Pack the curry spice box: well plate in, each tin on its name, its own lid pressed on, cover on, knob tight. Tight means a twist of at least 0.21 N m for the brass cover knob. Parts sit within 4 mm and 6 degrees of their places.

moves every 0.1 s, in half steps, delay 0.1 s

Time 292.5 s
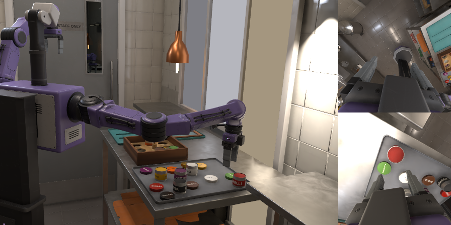C514 R571625546499600501446500416064e492579520 L339530706500600500593500464094e320510632

R541520456
R521518476
R510514491
hold
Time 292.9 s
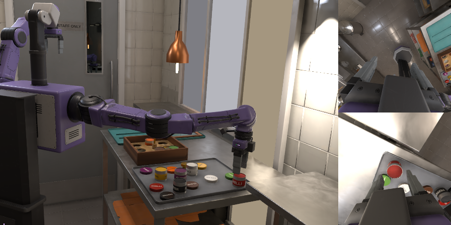C514 R576629541499600500446500416064e495578524 L339530706500600500593500464094e320510632

R500504500
R500502500
hold
hold
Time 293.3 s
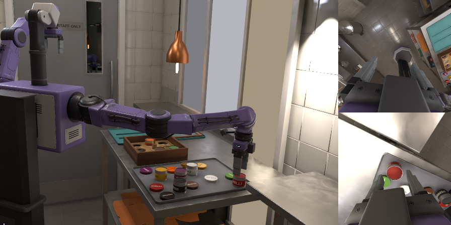C514 R576629541500600500446500416064e494579524 L339530706500600500593500464094e320510632

hold
R500510500
R500522500
R499532499
R500534500
